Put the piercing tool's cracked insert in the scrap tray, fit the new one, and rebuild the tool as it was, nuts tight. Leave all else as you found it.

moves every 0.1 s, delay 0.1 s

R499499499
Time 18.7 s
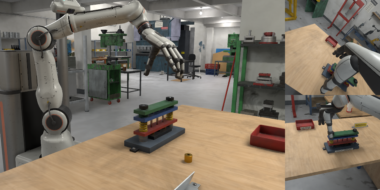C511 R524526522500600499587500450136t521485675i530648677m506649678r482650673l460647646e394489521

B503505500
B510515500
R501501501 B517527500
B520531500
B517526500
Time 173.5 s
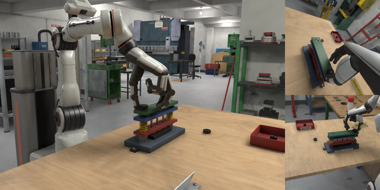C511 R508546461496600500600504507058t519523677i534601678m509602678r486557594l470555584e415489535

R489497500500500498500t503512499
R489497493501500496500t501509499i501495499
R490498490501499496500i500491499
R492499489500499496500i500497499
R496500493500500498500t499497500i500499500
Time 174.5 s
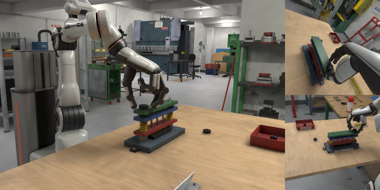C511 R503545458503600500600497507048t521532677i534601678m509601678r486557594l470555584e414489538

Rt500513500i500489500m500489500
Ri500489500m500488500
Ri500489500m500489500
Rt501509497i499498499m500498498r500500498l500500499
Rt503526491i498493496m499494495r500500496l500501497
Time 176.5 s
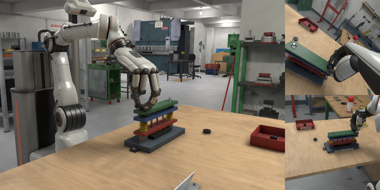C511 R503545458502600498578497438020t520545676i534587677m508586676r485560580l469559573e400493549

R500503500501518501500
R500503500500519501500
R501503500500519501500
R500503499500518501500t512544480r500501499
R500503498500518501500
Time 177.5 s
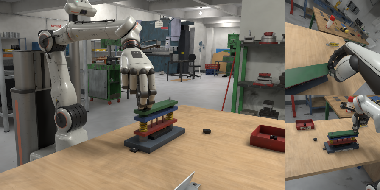C511 R503545459502600497520496402018t516547675i535586677m508586676r486561580l469559572e399492540

hold
Rt516544480
hold
R498502498500503501500
R498502498500508500500
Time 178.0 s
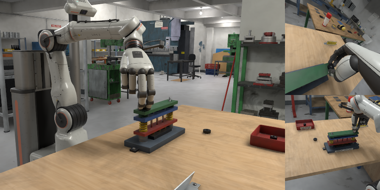C511 R503545459501600497517497401018t518547675i534586677m508586676r486561580l469559572e400491539

R498502498501514500500
R498502498501518501500
R497502498500518501500
R497502498500511501500
Rt518544480i495478491
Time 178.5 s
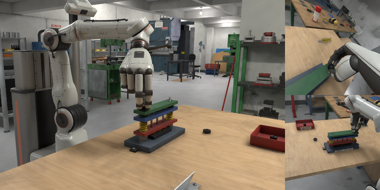C511 R504545458501600496494496400018t515547675i534585677m508587676r486561580l469559572e405490536

R496502498501503501500
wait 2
Rt515534487i496483493m500484493
Rt505512497i498494498m500494498
R495502498500503500500t500499500i500501500m500501500
Rt500499500i500502500
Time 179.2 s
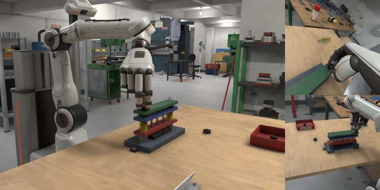C511 R504545458500600497493497400019t515546675i534585677m508587677r486561580l469559572e406490535

Rt500499500i500501500m500502500
Rt499499499i500501499m500503500
Rt500494500i499505500m500506501r500499502l500499502
Rt503490501i499511501m500509501r500496504
Rt505489502m501507501r500497508l501497507
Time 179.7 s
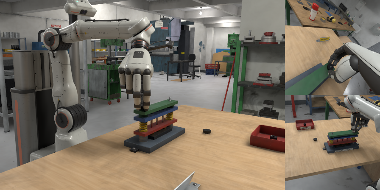C511 R503545458500600497491497400032t517541675i534593677m508594677r486559581l469558574e406490535

Rt506490502i500505501r500499506l501499504
R500500501t505492501r500500504l501498508
R501491501t504494501i500499500r500500503l501499506
R503481502500498500500r500500503
R514480508500491500500t499503500r500500503
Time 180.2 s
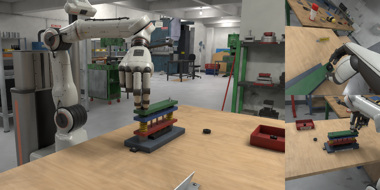C511 R503543458500600497491497400046t523530677i534598678m509597678r486557589l469556583e406490535

R526487515500485500500t498505500r500500503
R534497520500481500500r500500503l500500501
R535502520500480500500
R536504521500479499500
R536504522500479498500r500500501
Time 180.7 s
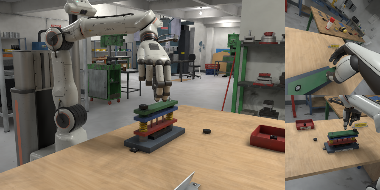C511 R519539467499600497521497402042t522535677i534598678m509597678r486557593l469556585e409489533

R536504522500479498500l501500500
R536504521500479498500
R537505521500478498500
R536504521501479498500
R536504521501479498500
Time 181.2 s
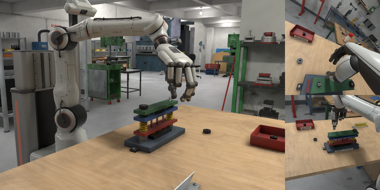C511 R539542479500600496558497419042t521534677i534598678m509597678r486557594l470556585e414489531

R537504521500479498500
R536506521500479498500
R535509520501479498500
R533517519501481498500
R529527516501483498500
